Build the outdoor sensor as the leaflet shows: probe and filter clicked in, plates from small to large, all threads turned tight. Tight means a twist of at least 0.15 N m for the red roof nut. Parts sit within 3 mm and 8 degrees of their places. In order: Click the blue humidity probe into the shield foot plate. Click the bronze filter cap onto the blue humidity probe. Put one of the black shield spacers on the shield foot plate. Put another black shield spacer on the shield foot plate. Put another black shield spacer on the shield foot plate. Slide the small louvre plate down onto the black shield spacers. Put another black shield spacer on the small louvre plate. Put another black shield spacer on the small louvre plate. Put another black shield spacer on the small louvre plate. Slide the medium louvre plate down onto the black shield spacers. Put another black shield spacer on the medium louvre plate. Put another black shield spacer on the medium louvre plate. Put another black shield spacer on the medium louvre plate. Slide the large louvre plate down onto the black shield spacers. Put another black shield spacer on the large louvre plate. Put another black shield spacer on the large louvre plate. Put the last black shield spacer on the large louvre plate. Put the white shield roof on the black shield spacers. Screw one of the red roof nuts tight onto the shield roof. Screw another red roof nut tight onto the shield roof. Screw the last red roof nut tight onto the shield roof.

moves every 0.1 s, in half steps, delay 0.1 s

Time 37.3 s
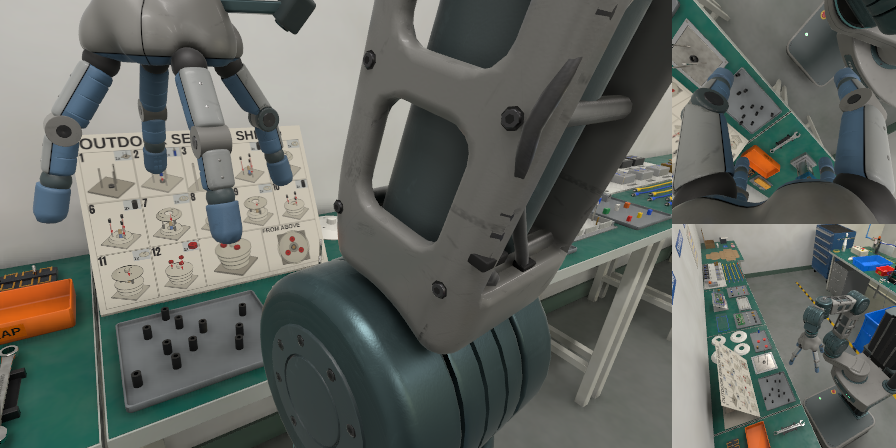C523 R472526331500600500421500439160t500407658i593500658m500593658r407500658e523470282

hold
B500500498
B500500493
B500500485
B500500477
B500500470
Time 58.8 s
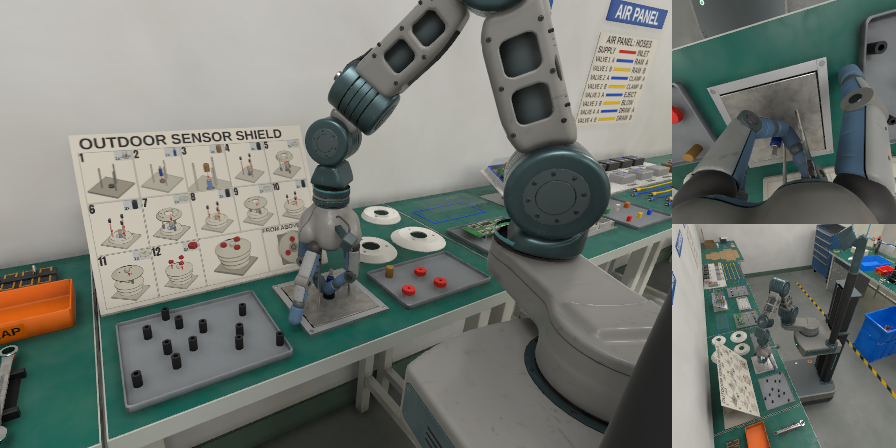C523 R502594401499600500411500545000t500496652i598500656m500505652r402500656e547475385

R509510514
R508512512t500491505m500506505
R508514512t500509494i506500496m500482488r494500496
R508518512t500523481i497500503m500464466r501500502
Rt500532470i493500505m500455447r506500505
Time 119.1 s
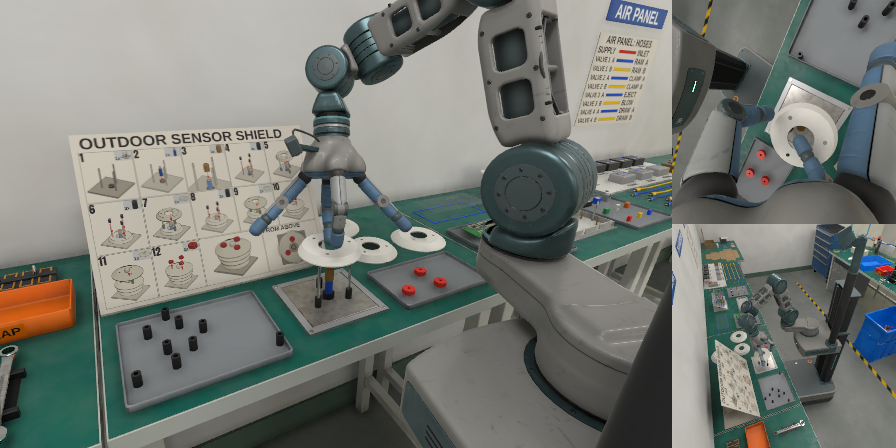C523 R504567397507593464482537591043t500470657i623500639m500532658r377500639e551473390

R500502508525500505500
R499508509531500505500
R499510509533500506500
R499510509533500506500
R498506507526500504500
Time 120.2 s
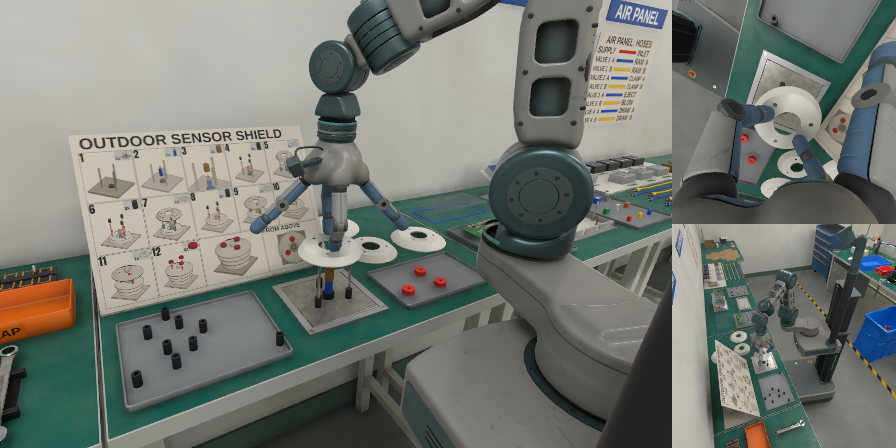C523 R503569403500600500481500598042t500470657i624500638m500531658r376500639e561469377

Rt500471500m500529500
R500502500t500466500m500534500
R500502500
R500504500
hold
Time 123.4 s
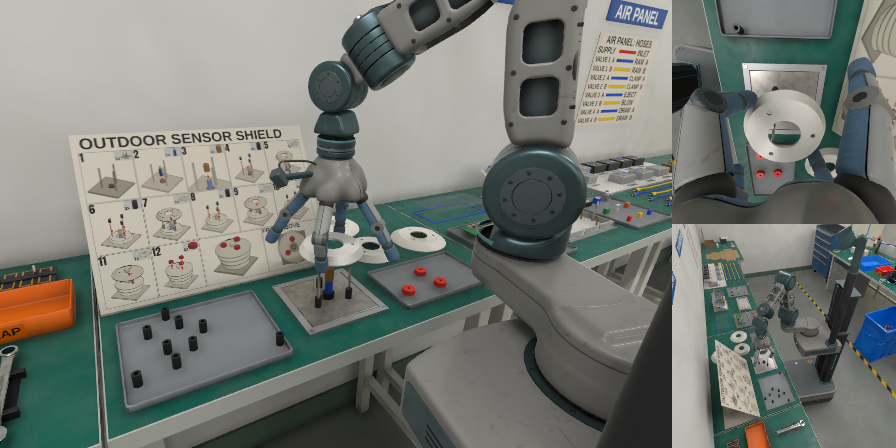C523 R503575403500600500520500598100t500442657i607500651m500561657r394500652e557469378

R499506498500502500500i494500503r502500501
R500508500i495500502r503500501
R500508500
R500508500i498500501r503500501
Rr503500502
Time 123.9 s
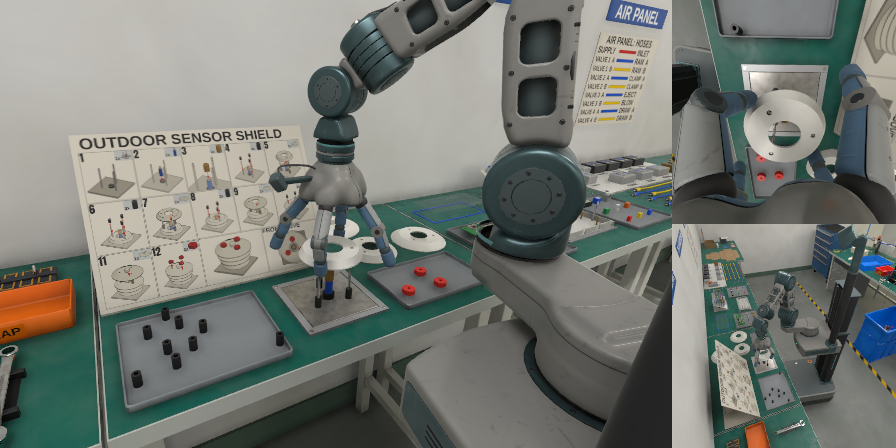C523 R503577402500600500521500598100t500442657i598500655m500561657r399500654e556469378

hold
hold
R500524500
R500548500r499500499
R500568500
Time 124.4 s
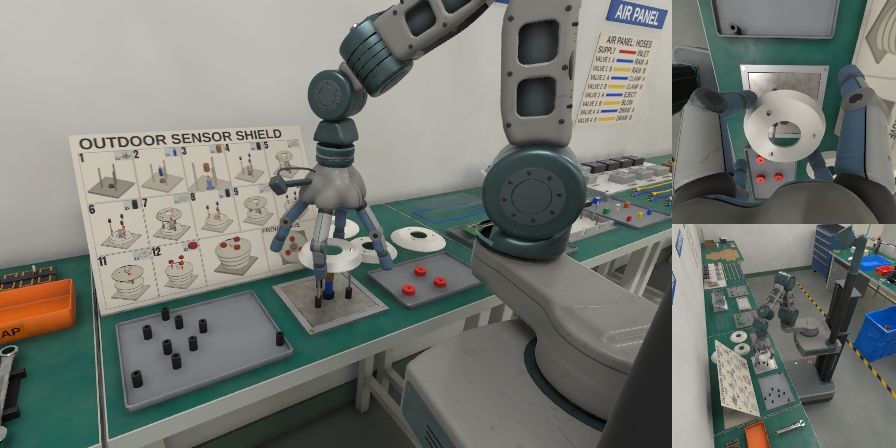C523 R503579402500600500521500598100t500442657i598500656m500561657r402500656e555470379

R502574499
R502560499r501500500
R500538500
R500516500
R500504500
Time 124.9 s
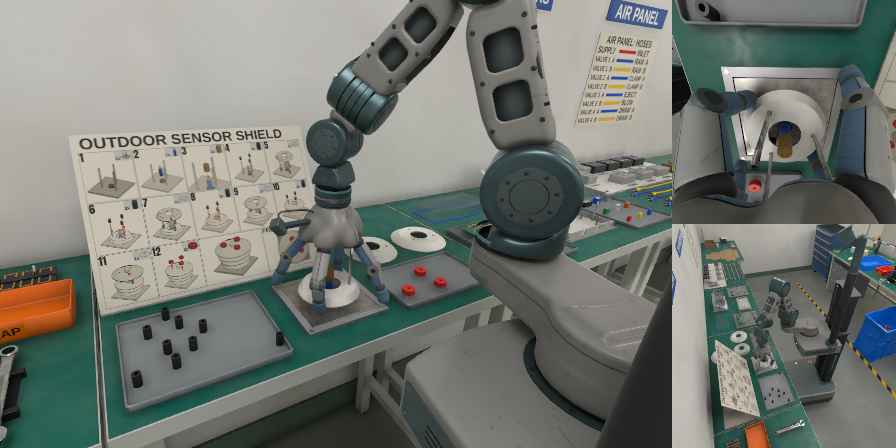C523 R503595402500600500521500598100t500442657i597500656m500561657r402500656e543473384

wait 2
Rt500507500m500489500
Rt500501500m500501500
Rt500498500m500502500
Rt500496500m500504500
Rt500489500i508500496m500507500r492500496
Ri515500491m500507500r483500490
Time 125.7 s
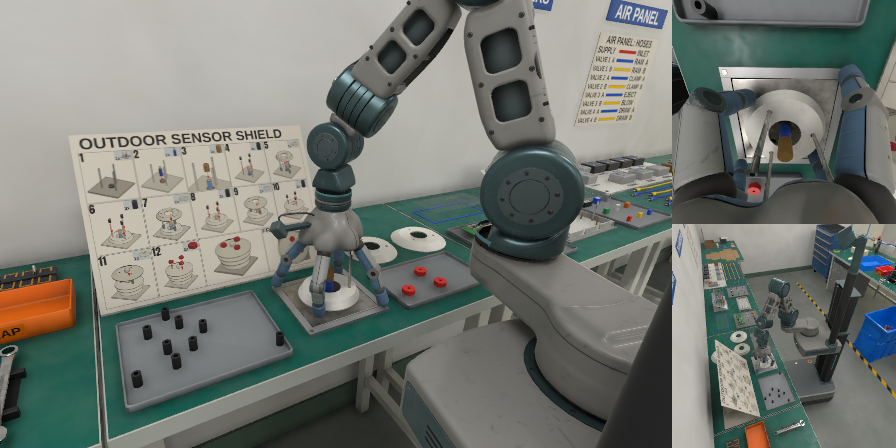C523 R503596402500600500521500598107t500439657i598500656m500565658r403500656e543474384

Rt500494500i518500489m500503500r482500489
Rt500499500i514500490r483500488
Ri512500491m500499500r488500491
R500498500i509500493m500499500
R500488500r495500496
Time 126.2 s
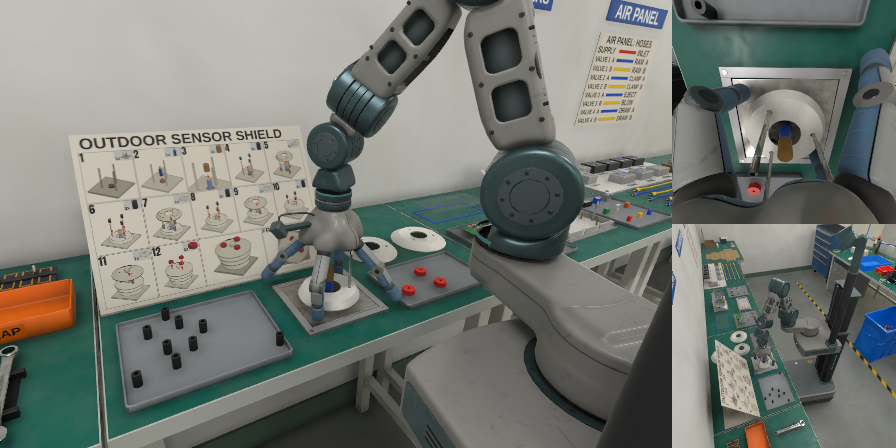C523 R503596402500600500521500598119t500431657i618500643m500569658r380500641e543474384

R500470500i504500497
R500448500r498500498
R500428500i501500499e555486483
R500418500
R502414499
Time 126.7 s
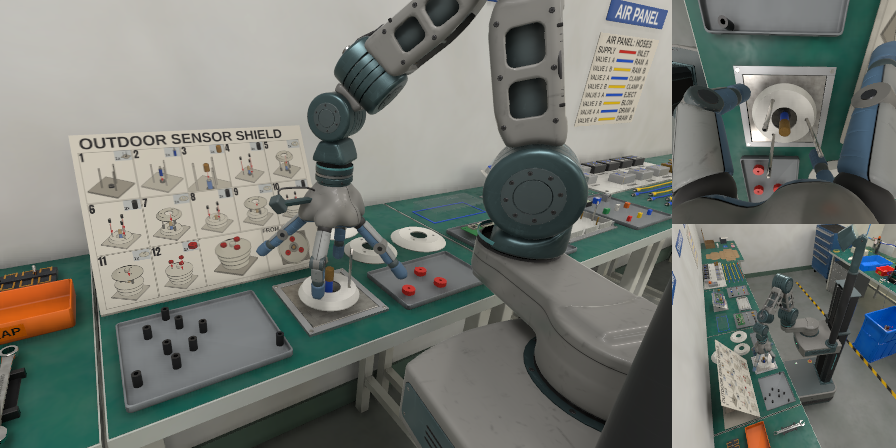C523 R503583402499600500521500598119t500431657i624500638m500569658r376500638e551471381

R500424500
R498444501
R500466500499500498500
R500486500
hold
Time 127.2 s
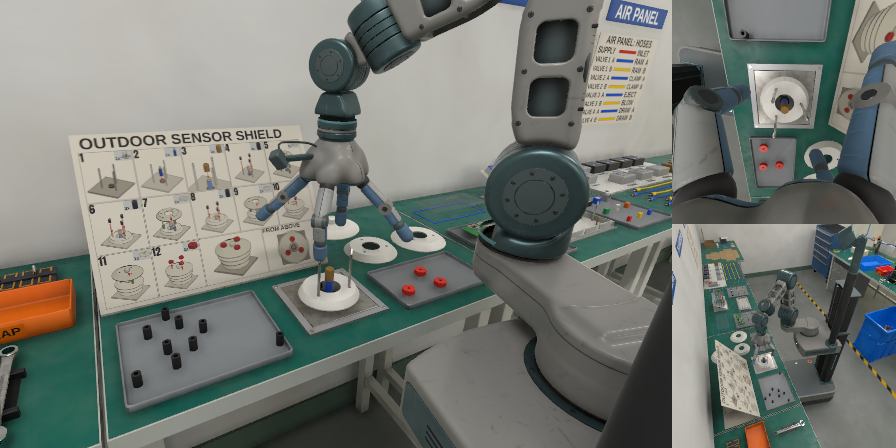C523 R503568402500600500521500598119t500431657i624500638m500569658r376500638e561469377

hold
R491494497t500507500m500494500
R481490491500498500500t500513500m500488500
R461502481t500513500m500488500
R444516474500498500500t500512500m500488500
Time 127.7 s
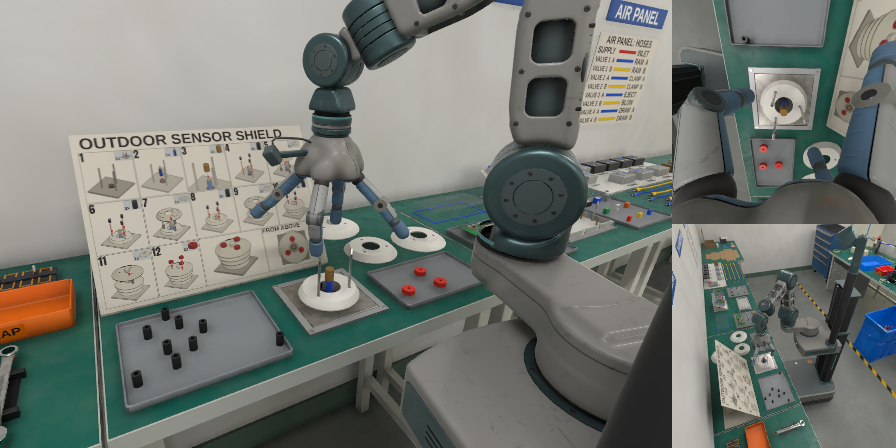C523 R500567401500600500520500598103t500440657i624500638m500562658r376500638e560469376

R430524469500498500500t500512500m500488500
R427526466500498500500t500512500m500488500
R424528465500496500500t500512500m500488500
R422528464t500512500m500488500
R422526464501496502500t500512500m500487500
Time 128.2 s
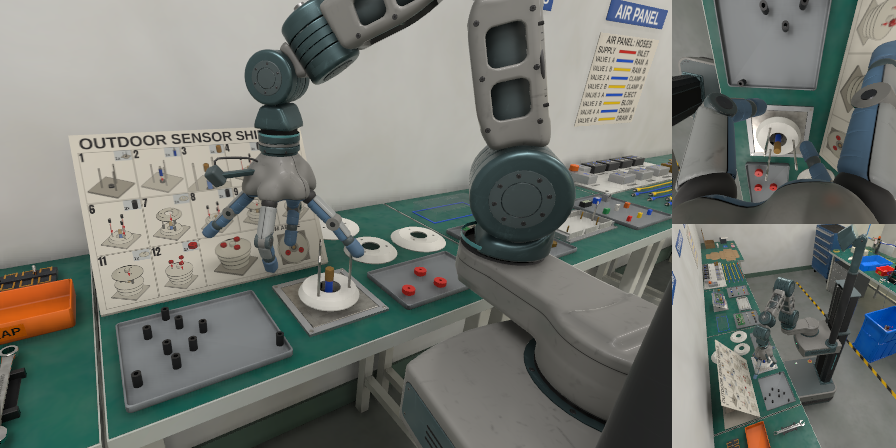C523 R481574392501600500518500598068t500458657i624500638m500545658r376500638e542471376

R424526465t500512500m500487500
R424526465501498502500t500512500m500487500
R424526465501496502500t500510500m500487500
R424528463t500505500m500494500
R424528465t500503500m500494500
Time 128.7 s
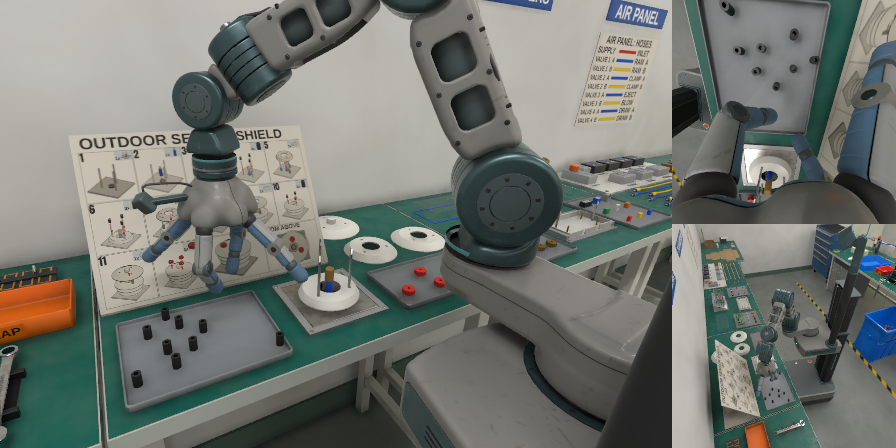C523 R460581383500600500515500599031t500476657i624500638m500527658r376500638e522477373

R432526469500498500500t500504499m500494498r501500501
R444526474t500501500m500498499r499500500
R466530483501498502500m500499500
R486532494
R498520501
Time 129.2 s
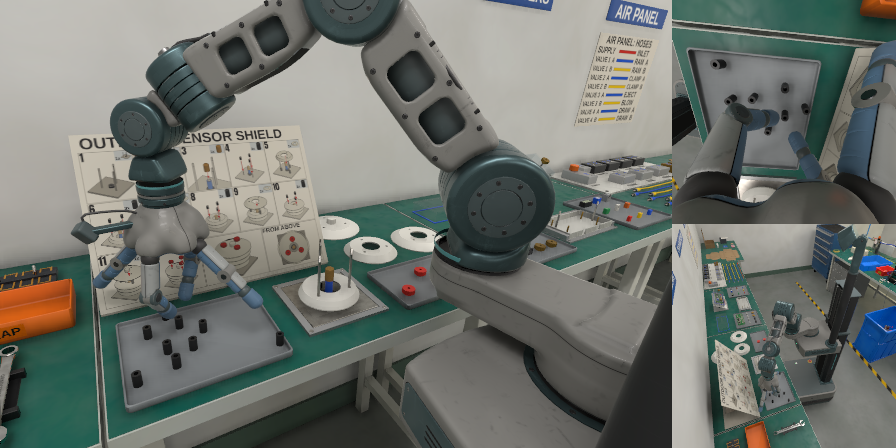C523 R446589376501600500514500599025t500478657i624500638m500522657r375500638e507485369

R500506500
hold
hold
R500512500t500505500m500495500
R500524500
R500526500t500505500m500495500
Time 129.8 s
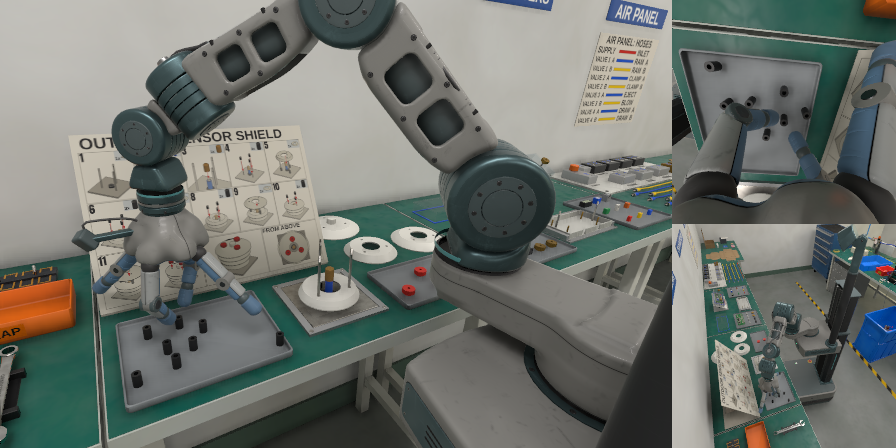C523 R445591376500600500514500599024t500479657i624500638m500522658r375500638e505486369

R500520500t500505500m500495500
R503512501t500505500m500495500
Rt500505500m500495500
Rt500505500m500494500
R500496500t500502499m500496498r501500501
